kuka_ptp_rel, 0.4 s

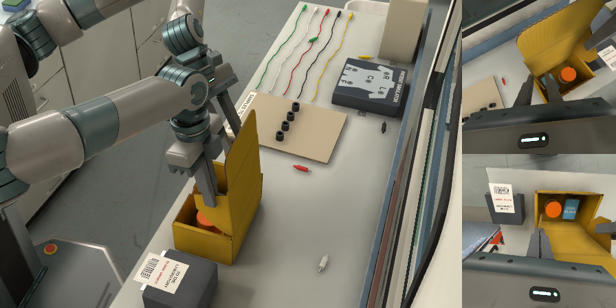R joints 123 23 -113 96 -71 77 79, 642 -101 185, 18 -3 -98, 22 98 1, 2. L joints 113 36 -99 116 79 -64 56, 648 69 184, 50 -28 -82, -49 -87 0, 30. Torso joints 638. Base. Camera 849 -760 956, -18 71 -69, 97 25 0

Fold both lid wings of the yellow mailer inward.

R: PTP_REL {A1 3.60, A2 -0.40, A3 -4.21, A4 16.80, A5 -18.95, A6 -5.52, A7 21.16}
R: GRIP(3.9)
L: PTP_REL {A1 -0.82, A2 1.21, A3 -0.32, A4 4.59, A5 -2.78, A6 -0.44, A7 3.87}
L: GRIP(30.1)
